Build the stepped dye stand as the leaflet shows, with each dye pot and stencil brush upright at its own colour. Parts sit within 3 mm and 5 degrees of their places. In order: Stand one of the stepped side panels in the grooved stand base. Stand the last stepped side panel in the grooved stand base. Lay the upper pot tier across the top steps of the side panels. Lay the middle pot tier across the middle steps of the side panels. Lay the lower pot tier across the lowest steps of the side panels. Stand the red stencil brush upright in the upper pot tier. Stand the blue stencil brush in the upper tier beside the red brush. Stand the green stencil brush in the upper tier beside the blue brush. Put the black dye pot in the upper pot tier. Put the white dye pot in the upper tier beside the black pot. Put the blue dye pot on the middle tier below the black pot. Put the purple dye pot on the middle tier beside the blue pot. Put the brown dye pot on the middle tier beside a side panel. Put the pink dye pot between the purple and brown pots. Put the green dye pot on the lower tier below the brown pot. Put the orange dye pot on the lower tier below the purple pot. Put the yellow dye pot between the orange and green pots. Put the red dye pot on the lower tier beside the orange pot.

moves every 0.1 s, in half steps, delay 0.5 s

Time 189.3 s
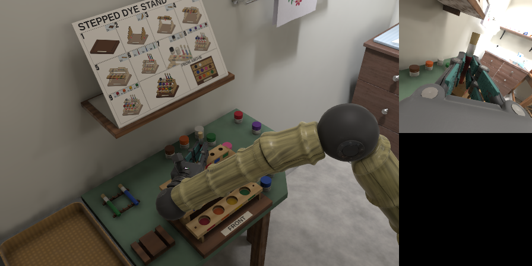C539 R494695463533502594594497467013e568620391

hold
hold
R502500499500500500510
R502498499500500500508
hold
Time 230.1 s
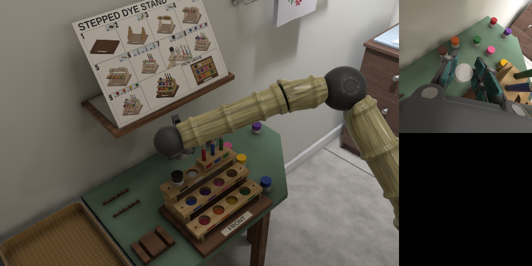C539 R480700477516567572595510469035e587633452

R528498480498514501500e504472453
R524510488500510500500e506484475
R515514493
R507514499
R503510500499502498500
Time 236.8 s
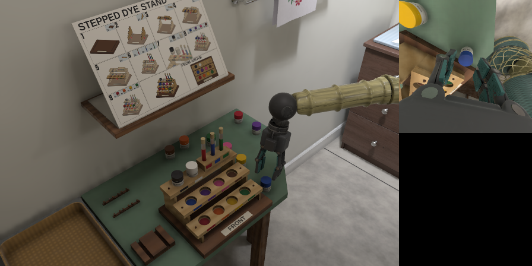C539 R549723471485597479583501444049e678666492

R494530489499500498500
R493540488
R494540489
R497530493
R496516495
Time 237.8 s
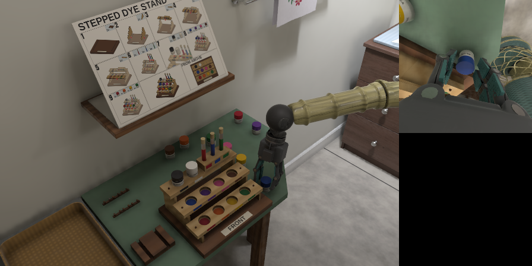C539 R548734468486597478583500444049e675667493

hold
hold
hold
R500484500
R499466498500498500500
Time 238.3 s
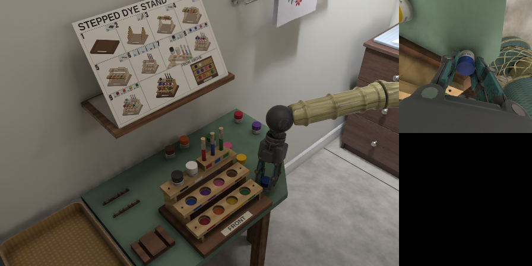C539 R548734468486597478583500444035e675667493

R497446493500492500500
R492436486503484500500e485476491
R481434477504476499500e468466489
R471440470506470498500
R458446464506466498500
R451454462506464501500
R442462460504462502500
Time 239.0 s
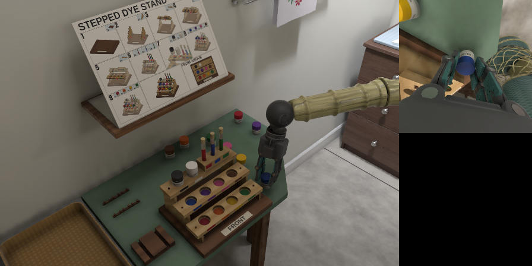C539 R547725467487597478585500448035e674663491

R435468457504460502500
R428472458506460501500e409470483
R426476459506460501500
R424482463504460502500
R423482465504460502500
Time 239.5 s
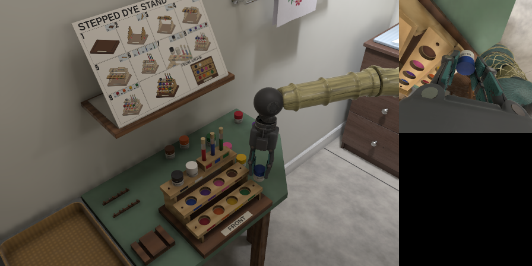C539 R537710459494598480597501476035e658650487

R424486466504462502500
R424490469503462500500
R419494470501460502500
R415498468500458500500
R419500470502462499500e405512474
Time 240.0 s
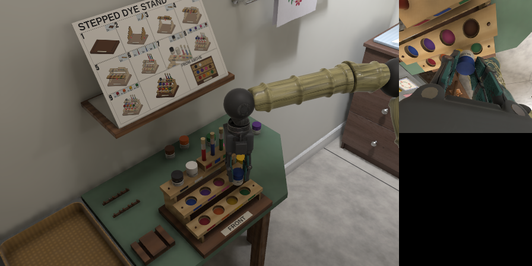C539 R517704448501599483599502515035e632643480

R429504475503466500500
R447512486501476502500
R468518492501486502500
R483520495501492502500
R493516498
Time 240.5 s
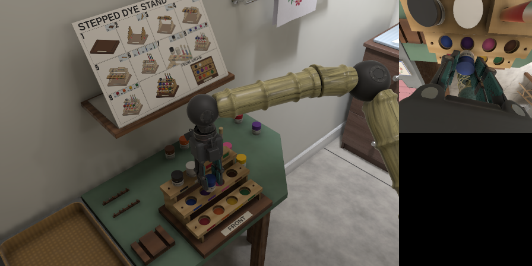C539 R495702439507599486586501551035e606643473

R500508500
hold
R502500499
hold
hold
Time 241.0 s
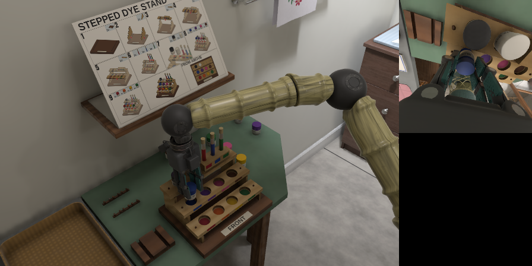C539 R485706436509599489576500565035e597645470

hold
R500506497
R500512497
R502512499
R503508497499500498500
R503506495497500497500
R502506496495500497500
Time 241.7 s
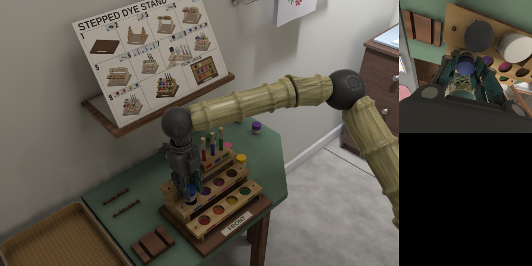C539 R485707436509599489576500565035e597646471

R500506500492500493500
R498508504490500490500
R495508504490500490500
R494508502492500493500
R498506501
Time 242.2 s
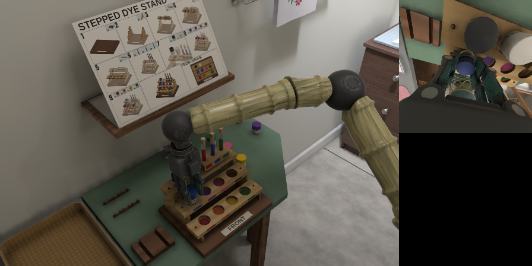C539 R485709435510599488576500565035e596646471

R500504500
hold
hold
R500500500500500500510
R500500500500500500507
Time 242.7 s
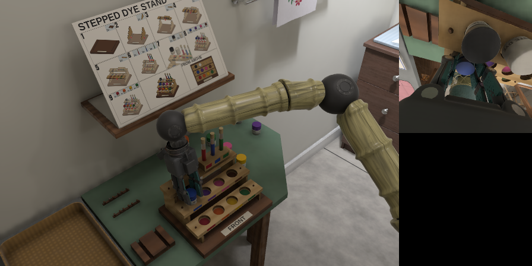C539 R484712436517596480576500565035e593651472

hold
hold
hold
hold
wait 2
R498490501
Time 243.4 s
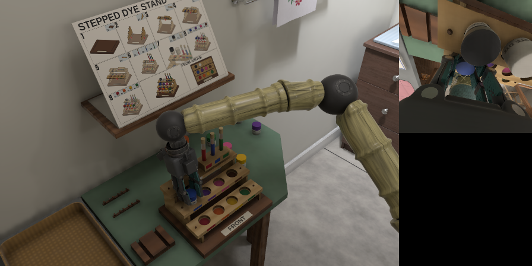C539 R484712436517597480576500565039e593651472

R495474504
R494462505
R496456508
R507458512e510494500
R524466517501500502500
R548478528503502503500
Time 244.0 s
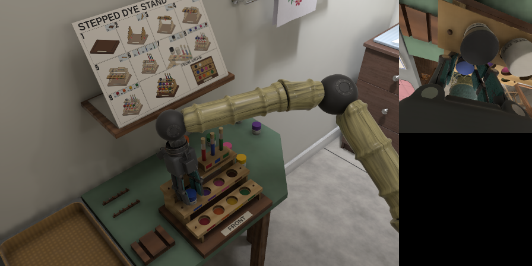C539 R484710437517597480576500565042e593650471

R573486539504502505500
R587494551505502503500
R591498563505504503500e599508543
R589502569505504503500e599516543
R591504575505504503500e601522542
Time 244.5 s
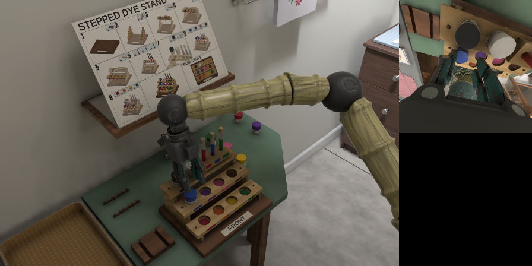C539 R489700441516597481577500564042e599647473

R589504575504504502503
R581508576504504502500
R570512577505504503500
R553512573504504502500
R540516575506506501500e546530519
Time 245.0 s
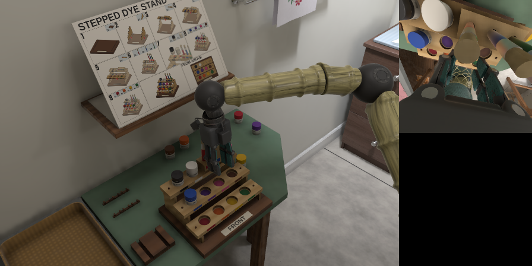C539 R513700459511598485579501562042e626650484

R536520586506506501500e542534520
R535526598507506502500e541534519
R532530607507508502503e537534517
R529534610507508502500e533534515
R526534612507508502500e527534514
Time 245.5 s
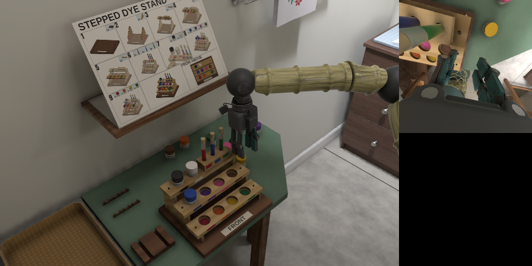C539 R531703480507599489581501558045e647658491

R526536612507508502500
R526536612508508504500
R527534610508508504500
R526530605507508502500
R519528590507506502500e505524509
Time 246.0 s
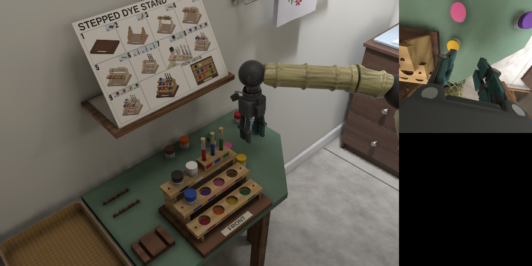C539 R540711509504600493585500552048e656667496

R514522571505506503500
R510514548504504502500
R506506526
R500500510503500500500
R500498503
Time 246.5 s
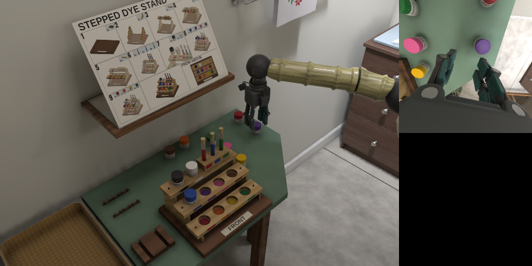C539 R547721538501600498589500546048e660674499

hold
R500500500
hold
hold
R499514498
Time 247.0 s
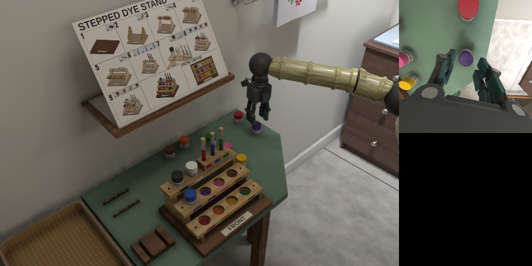C539 R549723545500600499589500545048e660676499

R499532498
R500542500
R502542499
R500528497
R499514498
R499504498
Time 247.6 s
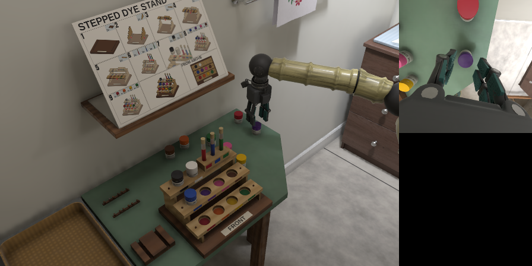C539 R549727545500600500589500545048e660677500

hold
R500498497500500500483
hold
hold
R500498500
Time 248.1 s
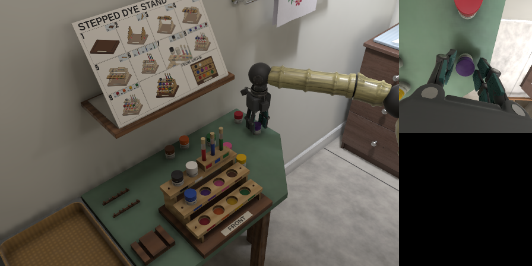C539 R549734545500600500589500545048e660679500

hold
hold
hold
hold
hold
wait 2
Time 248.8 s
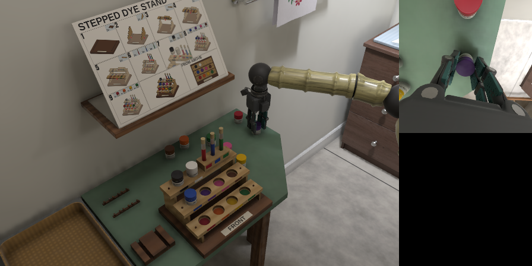C539 R549734545500600500589500545035e660679500

R499482498
R498464494e497494497
R494450477e499488496
R488446456502498499500e499480493
R478444428503494500500e498474491
R471446403503492500500e496472488
R466448391501494502500e490468488
R467450388500494500500e487466487
R467450388500492500500e483462485
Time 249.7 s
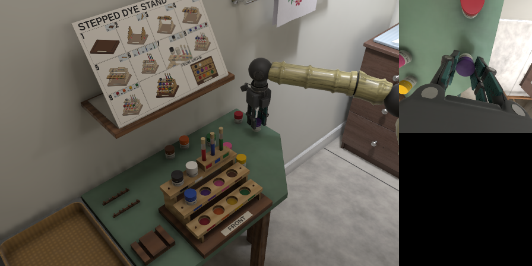C539 R547724541500600500589500545035e660676499

R464452388500492500500e478460482
R465452387500494500500e475460482
R465452387501494502500e471458480
R463458391501492502500e467458478
R462464395500492500500e461458477
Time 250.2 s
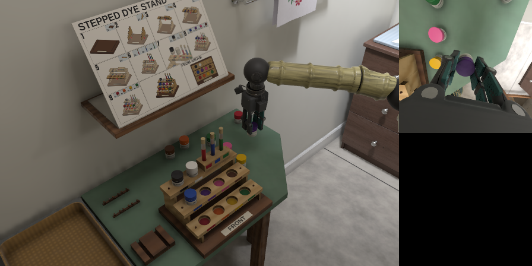C539 R539711513499600503586499551035e658667496

R459472405500494500500e457462478
R455482413501494502500
R446494417500494503500
R440502415500494503500
R428508414503494503500e427474474
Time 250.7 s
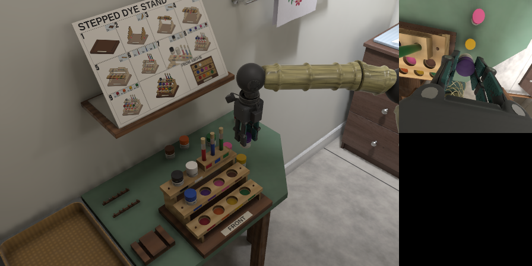C539 R529699483499600504582499557035e649655490

R421514415504494505500e418478471
R418520427504494505500e418482471
R424522443504494505500
R443524461502496506500
R463526476501498504500
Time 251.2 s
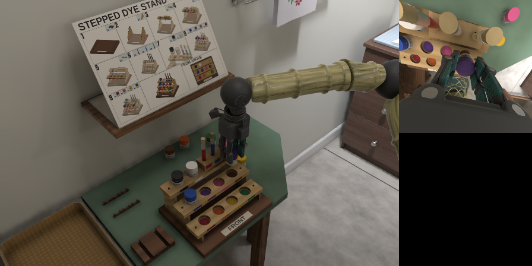C539 R514698460497600506579499561035e633646483

R481522489
R492518499
R497510500
hold
hold
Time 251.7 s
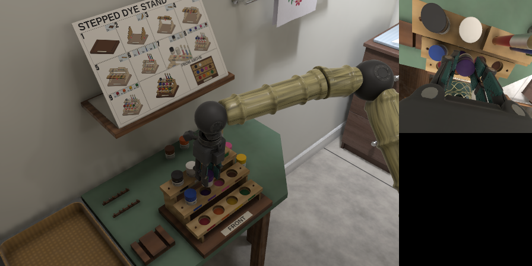C539 R497704445493599509576499565035e616643476

R500500500
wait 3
R502506499501500502500
R502510499
R503510497
R503510497
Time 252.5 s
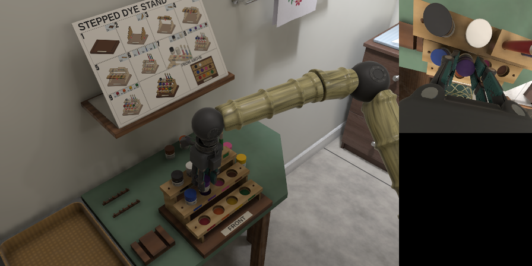C539 R495707445493599509576500565035e614643476

R503508497499500498500
R502504496496500495500
R499506498491500492500
R497508503490500490500
R497510505491500492500e485520510
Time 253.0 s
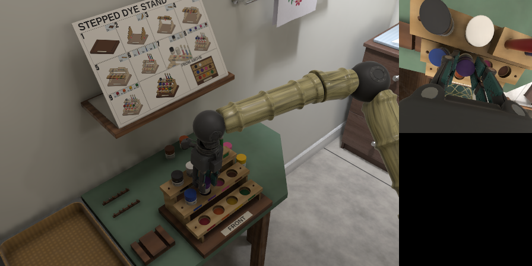C539 R496709445492599509576500565035e615644477

R495506504492500493500
R498506501
hold
R500500500
hold
